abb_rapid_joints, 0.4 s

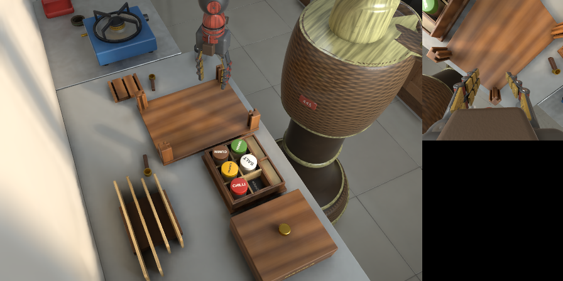R joints 42 11 47 106 3 17 -68, 341 -277 120, 1 1 -100, 39 -92 0, 68. Torso joints 345. Base. Camera 935 281 917, -42 -40 -82, -69 72 0
MoveAbsJ [42.4,10.6,46.6,105.8,3.4,16.7,-68.5], vmax, fine, tool0;
g_MoveTo 68.0;
Set_torso [344.6];
Set_base [0.0,0.0,0.0];

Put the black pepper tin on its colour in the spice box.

MoveAbsJ [55.5,13.1,45.3,102.4,0.1,18.9,-78.4], vmax, fine, tool0;
Set_base [0.1,0.1,0.0];
